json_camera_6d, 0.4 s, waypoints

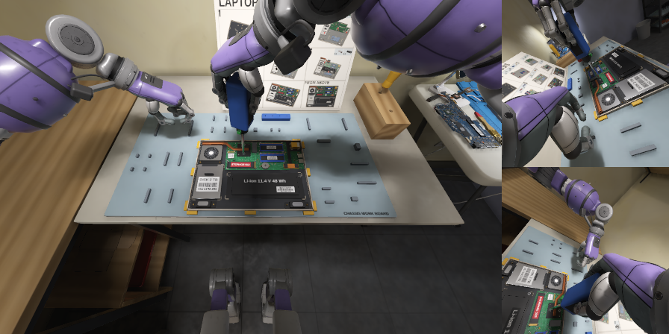R -22 -126 333, 5 39 92, -91 -37 20, 36, tips 16 21 125, 22 71 125, 3 72 126, -13 68 122. L -200 -120 464, 0 50 87, -99 15 -9, 4, tips 17 -33 107, 18 -61 108, 7 -43 74, -10 -40 66. Base. Head 0 60. Camera 422, 0 -50 -87
{"right": {"position": [-0.022, -0.126, 0.333], "rotation": [-0.420, 0.843, -0.337, -0.906, -0.370, 0.205], "gripper": 0.036, "thumb": [0.016, 0.021, 0.125], "index": [0.022, 0.071, 0.125], "middle": [0.003, 0.072, 0.126], "ring": [-0.013, 0.068, 0.122]}, "left": {"position": [-0.200, -0.120, 0.464], "rotation": [0.171, 0.853, -0.493, -0.985, 0.148, -0.086], "gripper": 0.004, "thumb": [0.017, -0.033, 0.107], "index": [0.018, -0.061, 0.108], "middle": [0.007, -0.043, 0.074], "ring": [-0.010, -0.040, 0.066]}, "base": [0.000, 0.000, 0.000], "head": [-0.001, 1.048]}

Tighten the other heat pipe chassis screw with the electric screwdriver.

{"right": {"position": [-0.021, -0.125, 0.334], "rotation": [-0.420, 0.843, -0.337, -0.906, -0.370, 0.204], "gripper": 0.021, "thumb": [0.015, 0.064, 0.107], "index": [0.020, 0.045, 0.116], "middle": [0.004, 0.057, 0.120], "ring": [-0.012, 0.061, 0.120]}, "left": {"position": [-0.200, -0.120, 0.464], "rotation": [0.171, 0.853, -0.493, -0.985, 0.148, -0.086], "gripper": 0.004, "thumb": [0.017, -0.033, 0.107], "index": [0.018, -0.061, 0.108], "middle": [0.007, -0.044, 0.074], "ring": [-0.010, -0.040, 0.066]}, "base": [0.000, 0.000, 0.000], "head": [-0.002, 1.047]}
